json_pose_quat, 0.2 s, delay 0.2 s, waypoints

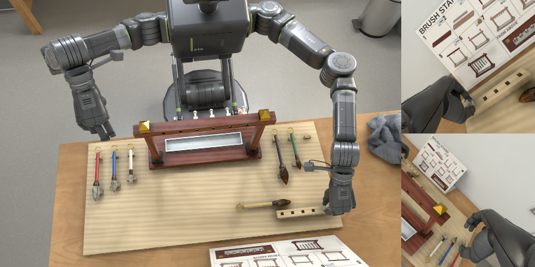R 522 -331 324, -1 0 -100, 99 17 -1, 40, tips 15 19 124, 24 75 125, 6 74 125, -10 40 66, -21 39 59. L 771 310 65, 6 0 -100, -100 2 -6, 2, tips 15 -33 124, 16 -56 126, 7 -44 64, -10 -41 57, -21 -40 52. Base. Camera 919 -103 1090, -41 3 -91, 11 99 -2
{"right": {"position": [0.522, -0.331, 0.324], "rotation": [0.002, -0.643, -0.765, 0.002], "gripper": 0.040, "thumb": [0.015, 0.019, 0.124], "index": [0.024, 0.075, 0.125], "middle": [0.006, 0.074, 0.125], "ring": [-0.010, 0.040, 0.066], "little": [-0.021, 0.039, 0.059]}, "left": {"position": [0.771, 0.310, 0.065], "rotation": [0.025, -0.700, 0.713, -0.021], "gripper": 0.002, "thumb": [0.015, -0.033, 0.124], "index": [0.016, -0.056, 0.126], "middle": [0.007, -0.044, 0.064], "ring": [-0.010, -0.041, 0.057], "little": [-0.021, -0.040, 0.052]}, "base": [0.000, 0.000, 0.000]}

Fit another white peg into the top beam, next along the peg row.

{"right": {"position": [0.521, -0.332, 0.324], "rotation": [0.002, -0.643, -0.766, 0.003], "index": [0.024, 0.074, 0.125]}, "left": {"position": [0.772, 0.310, 0.094], "rotation": [0.023, -0.703, 0.710, -0.019], "gripper": 0.000, "thumb": [0.016, -0.046, 0.120], "index": [0.019, -0.040, 0.120], "middle": [0.007, -0.045, 0.063]}, "base": [0.000, 0.000, -0.001]}
